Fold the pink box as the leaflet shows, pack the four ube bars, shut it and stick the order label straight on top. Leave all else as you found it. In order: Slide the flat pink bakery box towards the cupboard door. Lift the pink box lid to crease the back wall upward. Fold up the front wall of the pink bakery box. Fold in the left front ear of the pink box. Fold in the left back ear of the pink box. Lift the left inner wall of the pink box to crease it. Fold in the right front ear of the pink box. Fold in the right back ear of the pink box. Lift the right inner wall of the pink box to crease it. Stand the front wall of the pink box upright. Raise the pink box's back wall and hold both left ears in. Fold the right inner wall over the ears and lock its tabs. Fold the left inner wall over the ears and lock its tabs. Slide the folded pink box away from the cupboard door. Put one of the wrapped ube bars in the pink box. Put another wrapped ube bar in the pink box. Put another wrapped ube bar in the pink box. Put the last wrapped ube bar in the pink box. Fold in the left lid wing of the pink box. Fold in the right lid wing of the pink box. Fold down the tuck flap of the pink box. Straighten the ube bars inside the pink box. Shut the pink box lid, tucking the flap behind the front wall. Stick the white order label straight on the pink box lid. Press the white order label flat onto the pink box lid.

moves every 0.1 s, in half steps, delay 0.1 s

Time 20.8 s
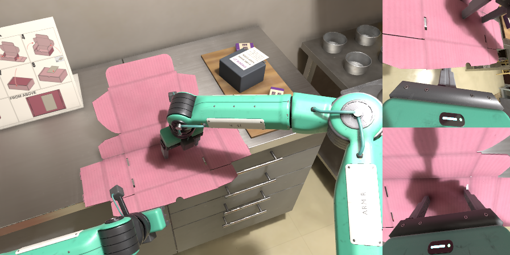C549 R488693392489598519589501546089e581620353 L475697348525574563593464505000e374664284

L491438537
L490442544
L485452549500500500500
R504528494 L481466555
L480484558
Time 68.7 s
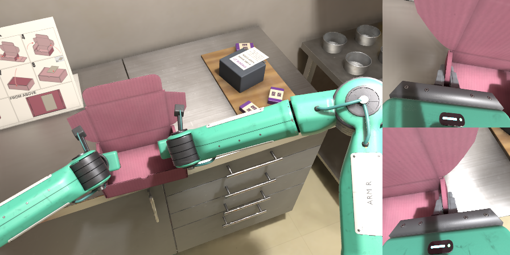C549 R487687397481574564596499530009e584612358 L435688383480575564596502528009e379642282

B517450526
B520445529
B521442531
B522439532
B522437533
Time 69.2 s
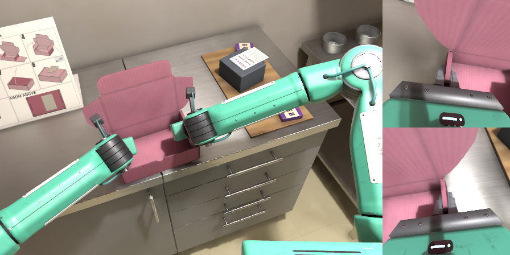C549 R493687414473574562591499540009e593612386 L442688394473575561592502539009e399642287

B522438533
B521441531
B520444529
B518449527
B515457523
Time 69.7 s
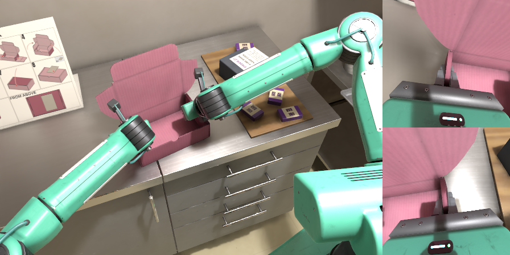C549 R497687431467574559587499550009e600612415 L449688405467575558588502548009e418642294

B512466518
B509474514
B505484509
B502493503
hold
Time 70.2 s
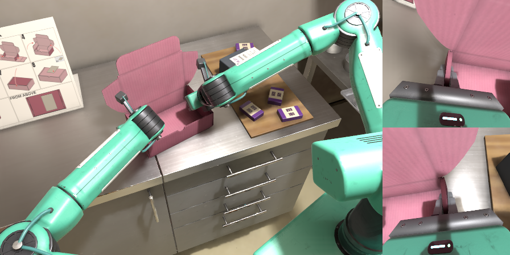C549 R498687438464574557584499554009e602612427 L451688410464575556585502552009e425642298

hold
hold
hold
hold
hold
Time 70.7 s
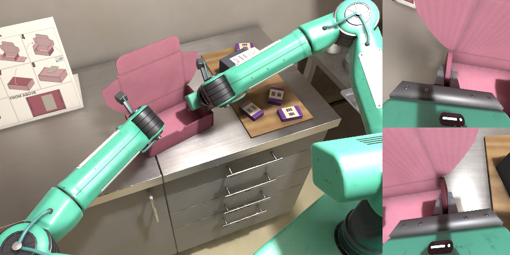C549 R498687437465574557584499553009e602612427 L451688410464575556585502552009e425642298

hold
R498510494 L504508501
R500520494 L504520501
R499526496 L505524502
R499524496502500499517 L504524501501500502516
R499526496 L503526503
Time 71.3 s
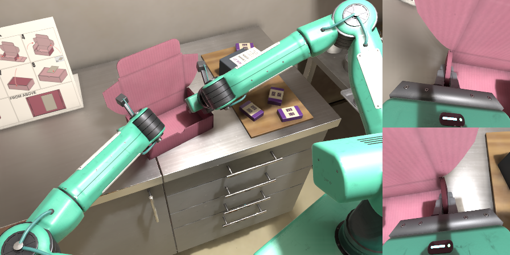C549 R498690437464574557585500553010e600614428 L451690410464575556585502552011e425644299

L503524501
hold
R497520499504500501500
hold
L501520504
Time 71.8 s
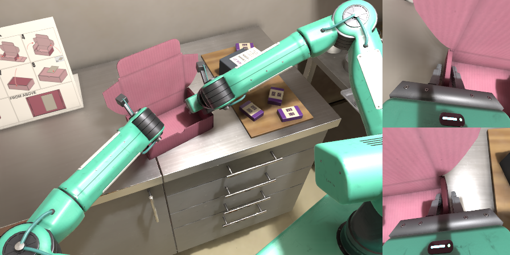C549 R498691437465576555584500554026e601614428 L451691409466576555586502552025e425644299

hold
hold
R509490484504502501500 L511492488503498501500
R518460466499504498500 L520462472499500498500
R525428456497504499500 L526428459499500498500
R534414450495504498508e528452478 L527412450497498497500
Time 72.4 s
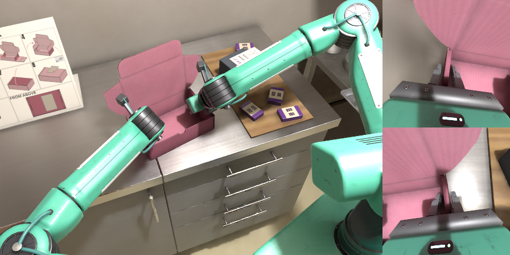C549 R500686432467578553585500553026e604610426 L454686406468578553586501551025e425640296

R543424458489514498500e531458479 L521422457495496491500
R549442475483526499527e531472485 L506446468494492481505
R563462493476546504500e538484493 L486468477495484466500
R578476505473564507520e542492498 L476480481495474453507
R583482508472570510500e547498501 L471486483493470448500
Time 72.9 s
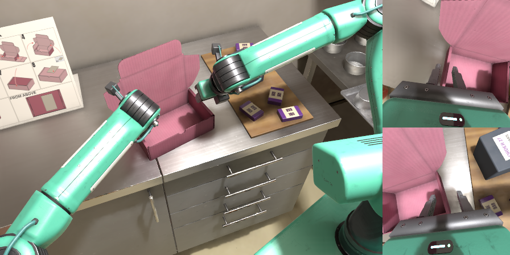C549 R514670425480585548596507528065e615602422 L455671396479586547579486560034e424636288

R580484506470570510507e549502502 L470486485492470446504
R575490504469568508500e544506504 L470486485492470446500
R568494500467568507500e542510505 L468486486494470445504
R559496495464568506500e540514505 L468484486494470445500
R556498489462566507500e541520509 L468484486492470446503
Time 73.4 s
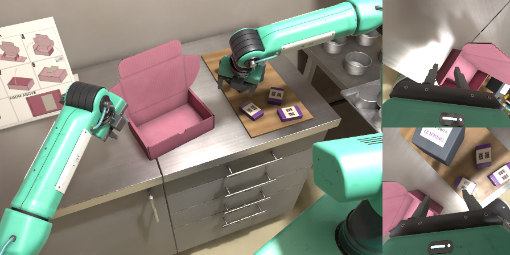C549 R534667427498596527591513461082e628603422 L446667392514591539543459580042e421642283

R556498489462566507500e548522509 L471484491492470446500
R550498491466560505500e547522507 L473484496493470448503
R530498494478538503500e528516503 L472486503493470449500
L470488512491470450500
L464490525485472450500
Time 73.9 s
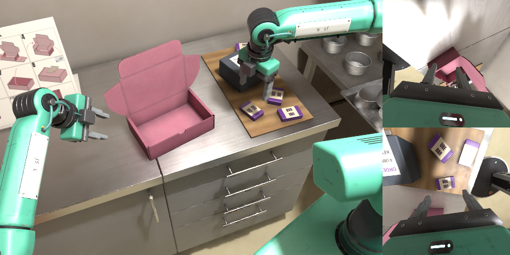C549 R546666425500600499561499421082e638608423 L438663392546578542495455589048e420649281

R499500498 L459494541481474450500
L461498558479474450500
L464502567476472449500
L466502569478474453500
L470500561481478458500
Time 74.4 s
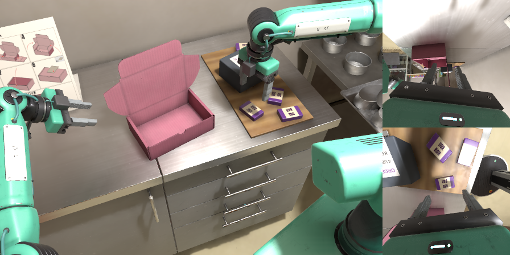C549 R545667425500600499561499421082e638607423 L426662406569558543456486589048e425652302

L483498536490486476500
L495500510496494493500
hold
L503498497
hold
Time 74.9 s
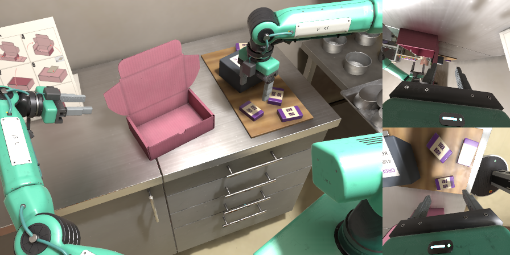C549 R545666424500600499561499421082e638607423 L423662413574550545448500585048e428653308

hold
R504498499 L503498497
R506498498 L504496494
hold
L501498497
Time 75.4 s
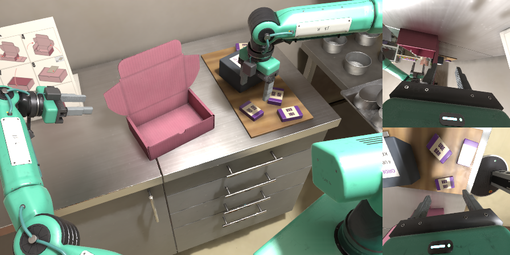C549 R546666425500600499561499421082e639608423 L423662413574550545448500585048e427653308

hold
hold
R500526500
R501554502
R501568504
R501570504e491522516
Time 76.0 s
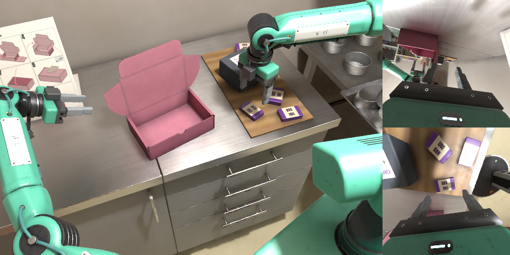C549 R545676425500600499561499421082e638611426 L423662413573550545448500585048e427653308

R500562500
R500546500
R502540499
R502534499
R501520497
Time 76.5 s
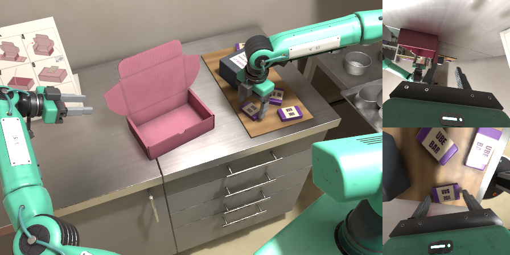C549 R545690426500600499561499421082e637616429 L423662413573550545448500585048e427653308

hold
hold
R502498499
R502500499500500500497
hold
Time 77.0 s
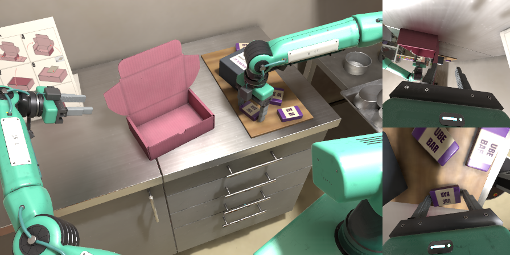C549 R545691426500600499561499421078e637616429 L423662413573550545448500585048e427653308

R501498497500500500497
hold
R501498497500500500497
hold
R500498500500500500497
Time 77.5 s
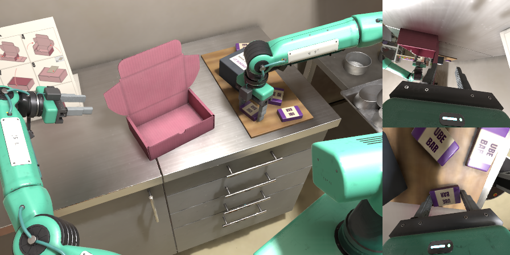C549 R545691425500600499561499421072e637616429 L423662413573550545448500585048e427653308

hold
R502498499503500501497
hold
R501498497500500500500
hold
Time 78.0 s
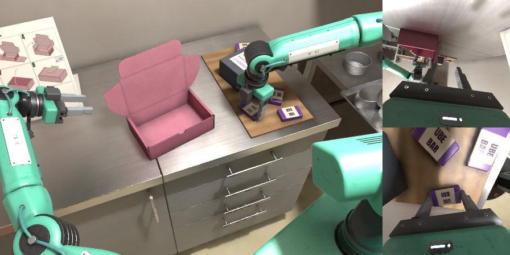C549 R545691426500600500561500421069e637616429 L423662413573550545448500585048e427653308

hold
hold
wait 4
R501458497e499484492
R501420497e505470484
R501396496e504466480
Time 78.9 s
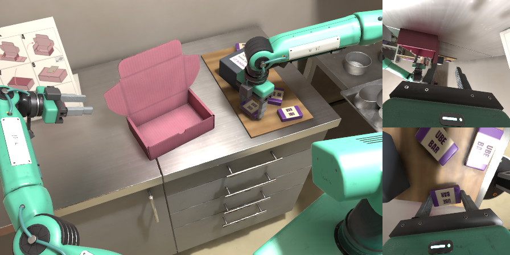C549 R545682426500600500561500421069e638613427 L423662413574550545448500585048e427653308

R497396497500496500500e498468482
R479422494500476500500e478476491
R461458490502454499500e454488501
R440486487504438499500e434498510
R423500484504428499500e417502511
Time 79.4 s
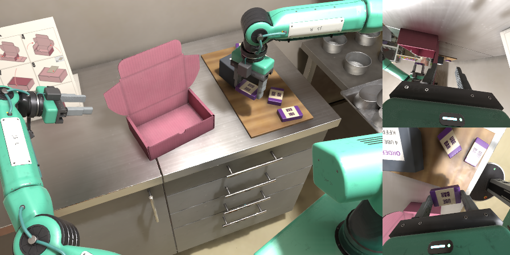C549 R537666424500600501583500444069e630607425 L423662413573550545448500585048e428653308

R402506479502432499500e395504508
R381506473502440499500e376506502
R367504469503440501500e363510494
R361502469503438501500e359518485
R361502471504438501500e358524474
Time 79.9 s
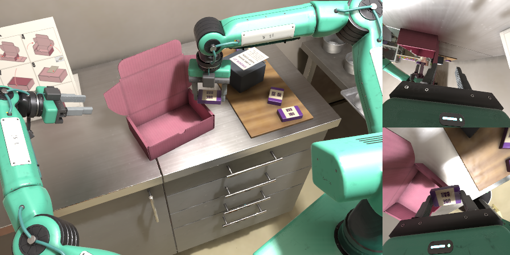C549 R500667416500600503600500508069e597609424 L423662413573550545448500585048e427653308

R361504471504438501500e359530466
R368508471503440501500e366536459
R377518474503442501500e377544455
R420548487503464501500e417548473
R464578500503488501500e459548497
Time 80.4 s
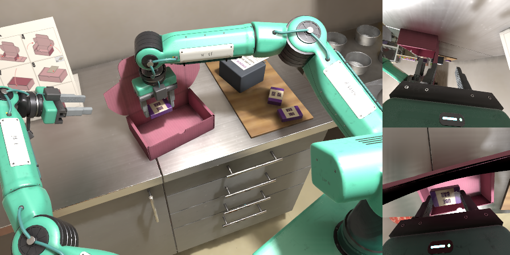C549 R471673410499600504586499550069e565619414 L423663412574550545448500585048e427653308

R492584507e485544511
R500576506501500502500e492540513
R503554503e492530509
R503534501
R502516499
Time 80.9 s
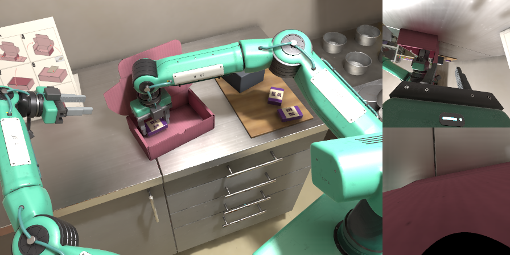C549 R469692411498600504586499551069e563627417 L423662412574550545448500585048e427653308

hold
R504498501
hold
hold
hold
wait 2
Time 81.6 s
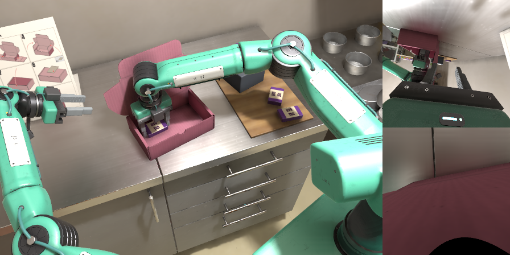C549 R469692412498600504586500551069e563627417 L423662413574550545448500585048e427653308

hold
R504498501500500500509
hold
R504498499
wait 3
R502478499
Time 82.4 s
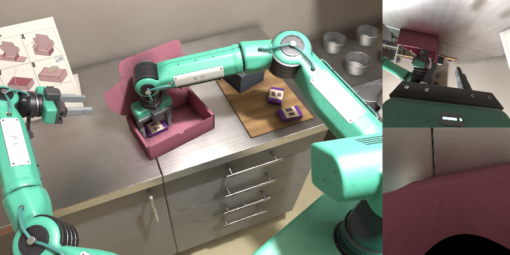C549 R469692412498600504586499551078e563627417 L423662413574550545448500585048e427653308

R502442499
R506410500
R513390502
R542408511500518500500
R589448525499550503500e579456526
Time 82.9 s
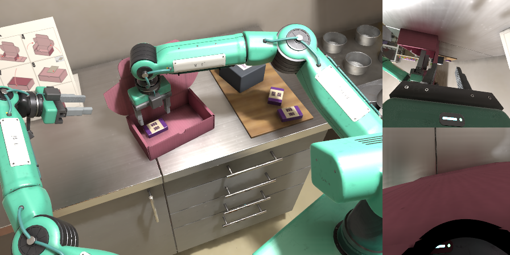C549 R471672412498600505587499549078e567618415 L423662412574550545448500585048e427653308

R626480540499572503500e614460542
R641488543497580503500e626468541
R643494540496578501503e628478534
R641496541498578501500e627484524
R636496540498578501500e626488516
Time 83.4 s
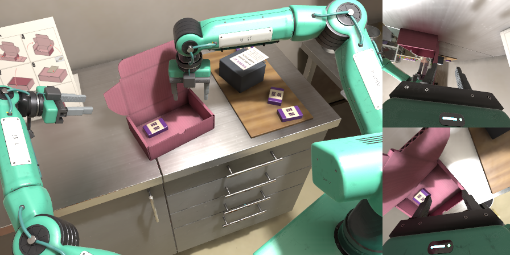C549 R509667424499600504597502476081e603608425 L423662413574550545448500585048e427653308

R636496538496574501500e623494509
R627496537496576501500e613498502
R608498533498580501500e594500496
R596500528497582499500e582502491
R591500526497584499500e576504489
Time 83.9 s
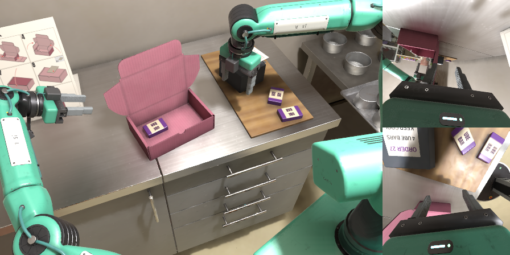C549 R540666433500600502556502417081e633607424 L423662413574550545448500585048e427653308

R591498526498584501500e578506486
R593498525498584501500e580522492
R591500526498582501500e577538497
R585500526498576501500
R563498519500558500500
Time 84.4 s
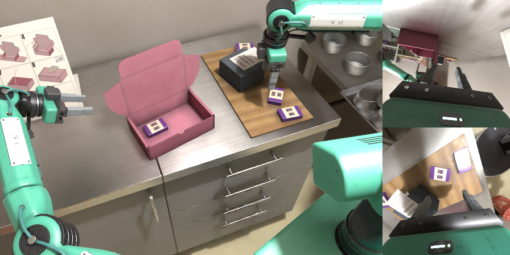C549 R565667441500600500481500402081e656614421 L423662413573550545448500585048e427653308

R529498505500526500500
hold
R497498499
hold
R499512498
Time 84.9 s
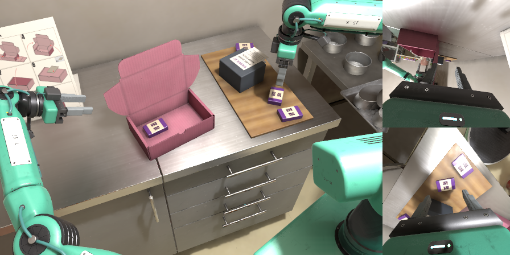C549 R568667442500600500470499405081e659615420 L423662413573550545448500585048e427653308

R499538498e494530519
R497560499500502500500e495540523
R496570499e491530518
R496566499e492520513
R499552498e494522513
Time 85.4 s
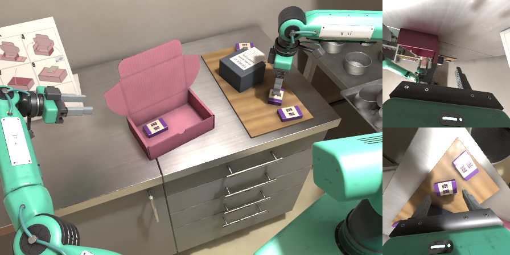C549 R567682442500600499469499405081e659622424 L423662413573551545448500585048e428653308

R501542497e497534516
R501540497e494532515
R499530498e497520510
Re493504504
hold
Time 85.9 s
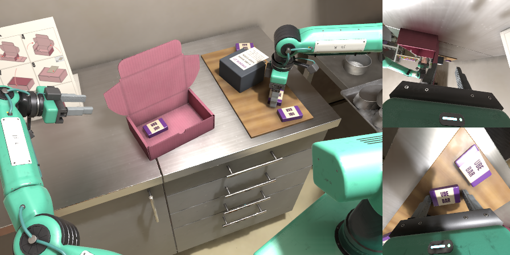C549 R567691442499600499469499405081e659628427 L423662413573551545448500585048e427653308

R501496497
hold
hold
hold
R499498498
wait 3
